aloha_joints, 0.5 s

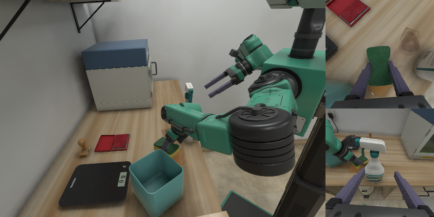R joints 74 23 -58 142 -131 95 60, 314 85 228, 62 54 -58, 66 -75 0, 80. L joints 61 108 -78 131 -109 47 33, 367 312 41, 47 0 -88, 2 -100 0, 44. Torso joints 794. Camera -11 706 536, 61 -62 -50, -73 -68 -6
[1.062, 1.890, -1.363, 2.285, -1.907, 0.828, 0.578, 0.55, 1.294, 0.410, -1.007, 2.482, -2.292, 1.663, 1.047, 1.00, 0.794]

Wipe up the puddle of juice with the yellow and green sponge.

[1.017, 1.907, -1.416, 2.296, -1.984, 0.749, 0.616, 0.52, 1.295, 0.406, -1.008, 2.482, -2.293, 1.666, 1.049, 1.00, 0.794]
